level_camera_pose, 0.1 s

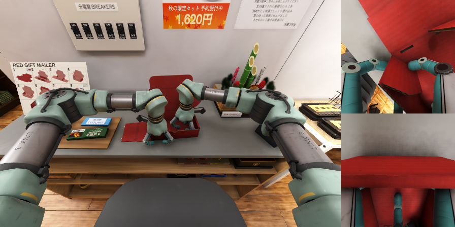R 71 499 434, 0 100 1, -40 1 -91, 38, tips 0 -29 130, 23 13 129, -23 13 130. L -59 491 346, 0 100 0, -10 0 99, 47, tips 0 32 133, 27 -16 133, -27 -15 133. Base. Head 0 42. Camera 498, 0 67 74, 100 0 0
R518625359500600501460501409038t500500500i500500500m500500500 L485623336500600500490500599047t500500500i500500500m500500500 B500500500 E500500

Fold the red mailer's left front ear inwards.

R518627358500600500459500409045t500499502i503502503m496502503 L487622335500600500490500599046t500499499
